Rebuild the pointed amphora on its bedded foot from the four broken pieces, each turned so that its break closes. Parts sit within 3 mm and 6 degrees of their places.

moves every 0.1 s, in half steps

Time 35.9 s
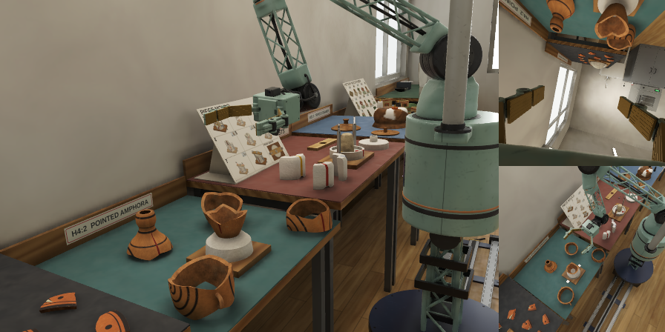C516 R485549527433509426574507433176e516426591

hold
B500499503
B500496512
B500492524
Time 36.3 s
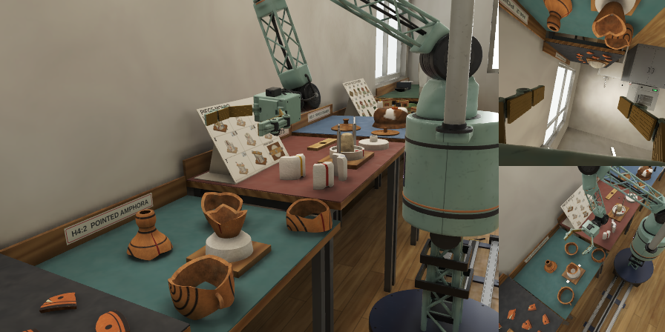C516 R487549523435509425576507435176e516426590

B500488536
B500484547
B499480556
B498478564
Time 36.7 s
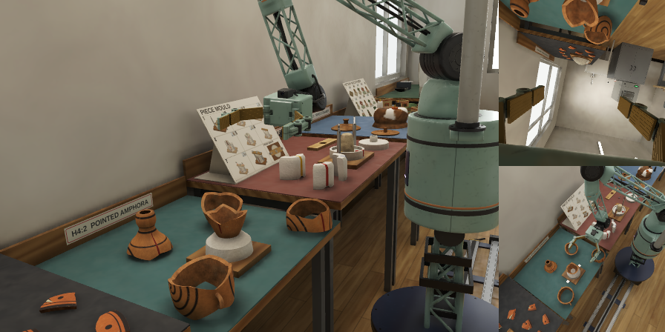C516 R501549504447509416585507447176e519426576

B497476570
B495474574
B493473577
B491474577
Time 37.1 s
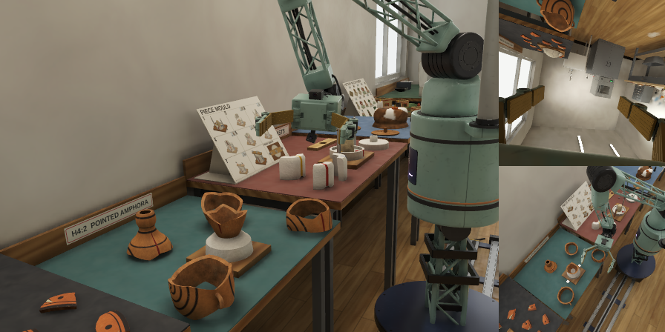C516 R529549480467509406594507467176e530426554

B490475576
B490477572
B490479566
B490482559
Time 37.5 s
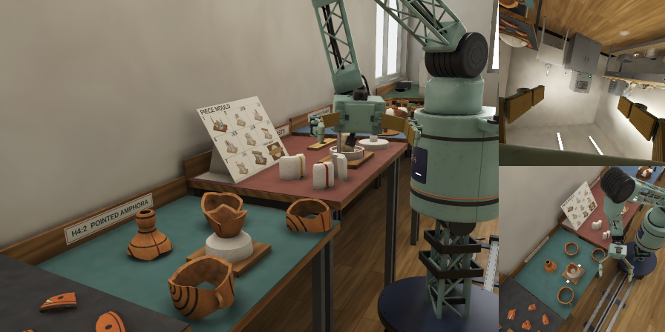C516 R562549461487509401599507488176e548426534

B490486551
B492489540
B494492529
B496496517
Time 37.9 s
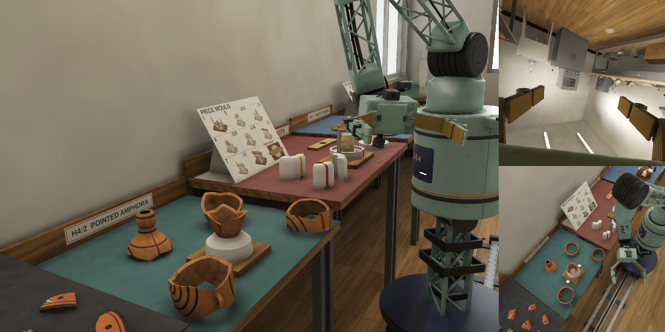C516 R581549454498509400600507499176e561426523

hold
hold
hold
hold
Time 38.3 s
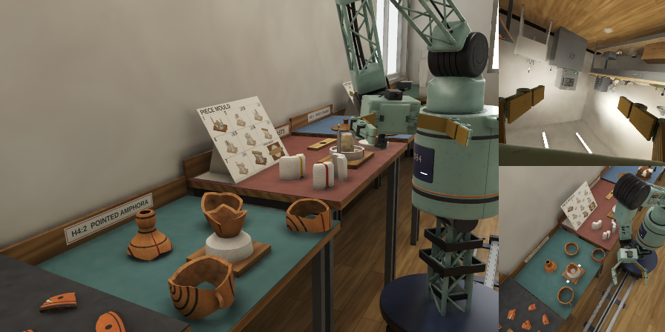C516 R582549454499509400600507500176e562426523

R485506512501498502478
R468514524502496506500
R448520543504492511500
R439524554506486515500
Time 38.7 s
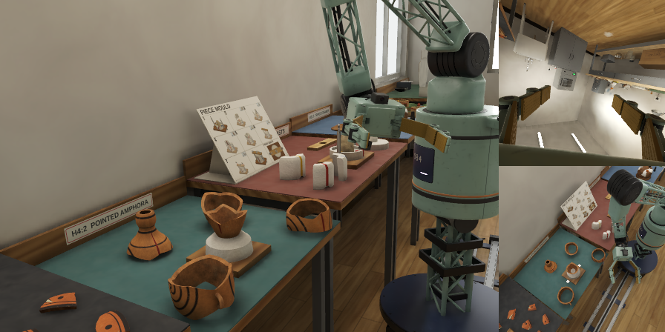C516 R574552460503510401599513504154e555427531

R429522569509484518500
R428522576513482523500
R429520579517480528500
R429518579523480532500
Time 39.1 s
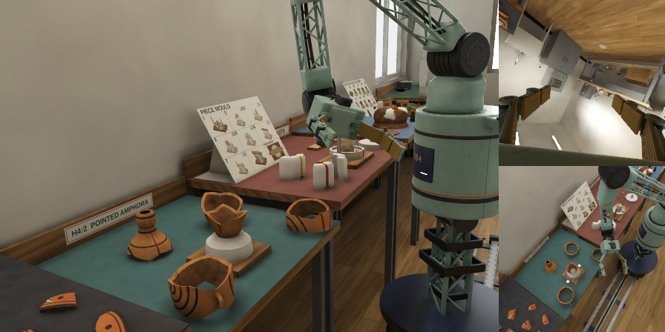C516 R558557477514519403593530519154e545424556

R430516577528480536500
R430516577535478538500
R427520574542478540500
R429520567546482543500
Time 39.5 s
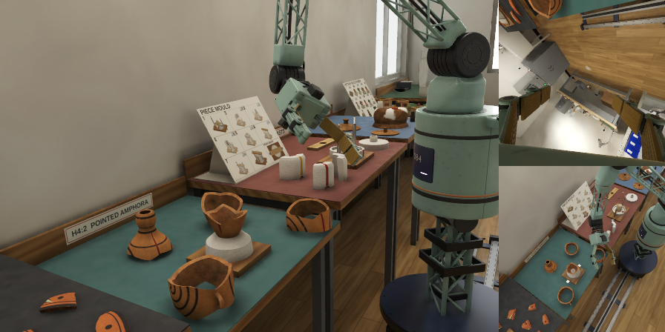C516 R543561494520546414576548543154e551409573

R428522560550486543500
R429524556554490542500
R430526553554494542500
R431528555556496541500
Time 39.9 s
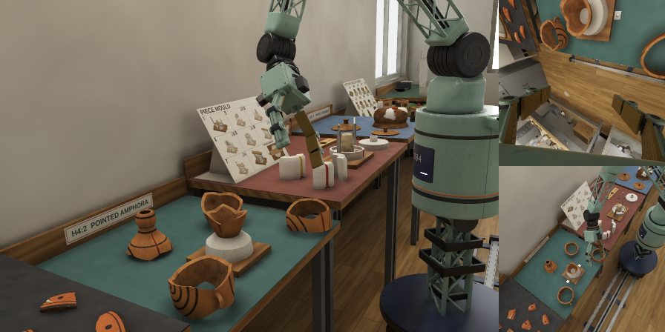C516 R527567507508577437557549566154e565396574

R432530559556498541500
R432530559556498543500
R436532564556498543500
R437532566555500544500
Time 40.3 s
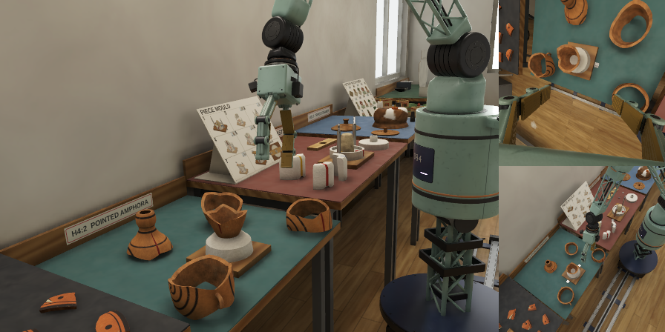C516 R512574521485594469541535584154e574390568

R441534571555500544500
R446534573555496544500
R450534574553494545500
R455538574553492545500
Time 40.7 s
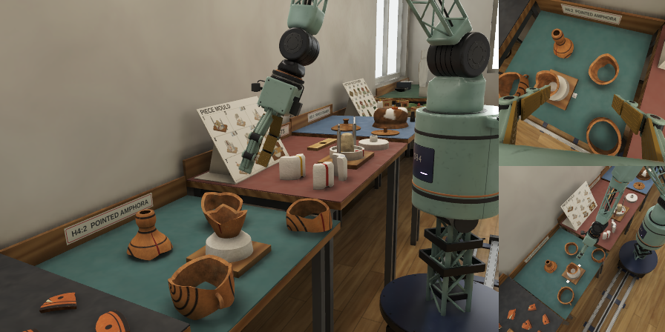C516 R501580536461592497531517594154e574393558

R455540570553488545500
R460546564552486543500
R464554554543486535500
R470560541534488528500
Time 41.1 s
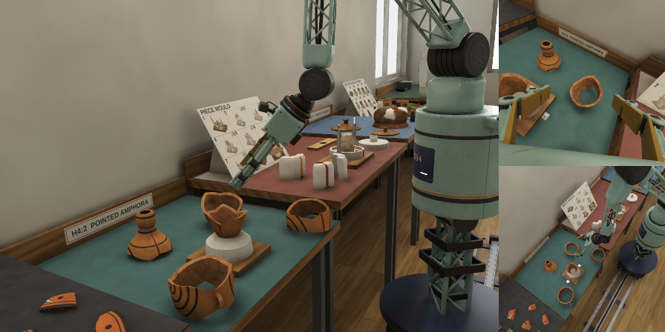C516 R490590550436575518518492598154e562410545

R478554527521492518500
R486542514512498508500
R496522506
hold
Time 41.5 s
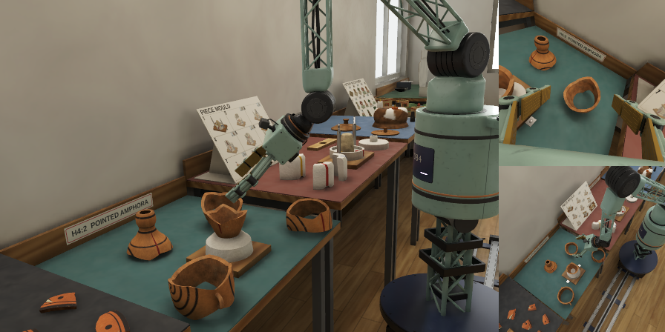C516 R486598554430568523515483597154e553423539

hold
hold
hold
hold
R489516504
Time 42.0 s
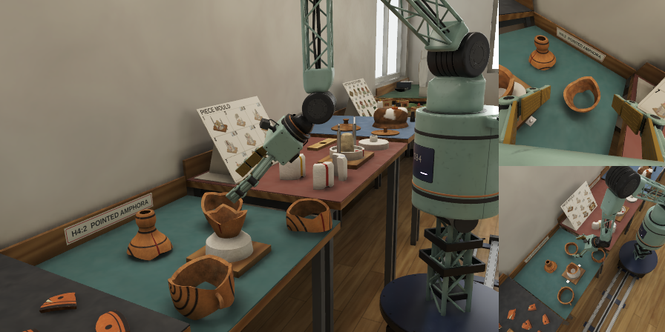C516 R487598554430568523516483597154e554424539

R477532508500498500500
R464548513
R459556517
R458560518
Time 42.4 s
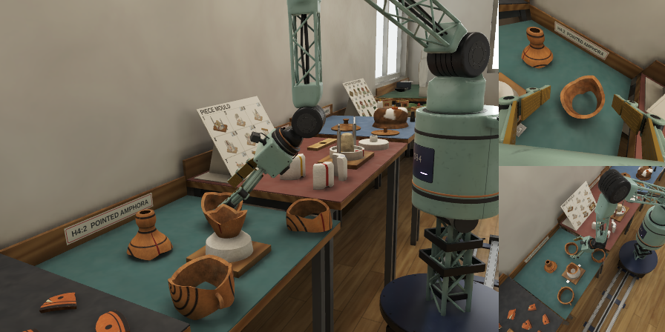C516 R478610557430568523515483597154e546433541

R461556516
R472542510
R479530508501498502460
R489516504501500502460
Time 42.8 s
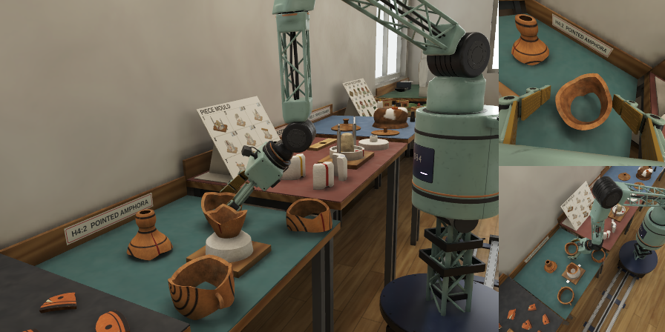C516 R473618559430567523515482597153e539443543

R497506503498500501460
R500500500498500501460
R500500500500500500460
R500500500500500500490
